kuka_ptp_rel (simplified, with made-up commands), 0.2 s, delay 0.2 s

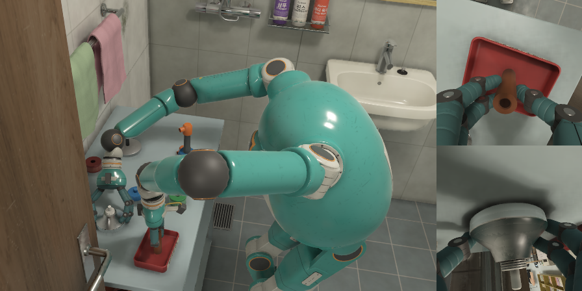R joints 88 34 -68 65 112 -51 -143, 585 66 781, -2 71 -70, -99 6 8, 73, tips 0 -48 145, 12 48 147, -12 36 146. L joints 134 63 -127 116 -75 48 156, 439 178 823, -3 -4 -100, -1 100 -4, 13, tips 0 15 145, 12 -17 147, -12 -13 146. Torso joints 409. Base. Camera 361 991 1766, -7 -79 -60, -100 4 6

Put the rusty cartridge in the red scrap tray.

R: PTP_REL {A1 -0.01, A2 0.04, A3 -0.01, A4 0.07, A5 -0.01, A6 0.02, A7 0.03}
R: GRIP(58.1)
L: PTP_REL {A1 0.02, A2 0.00, A3 -0.01, A4 0.04, A5 -0.03, A6 -0.01, A7 0.05}
L: GRIP(34.1)
L: SET_thumb({thumb_x 0.0, thumb_y 11.6, thumb_z 0.0})
L: SET_index({index_x 0.0, index_y -10.6, index_z 0.0})
L: SET_middle({middle_x 0.0, middle_y -13.2, middle_z 0.9})
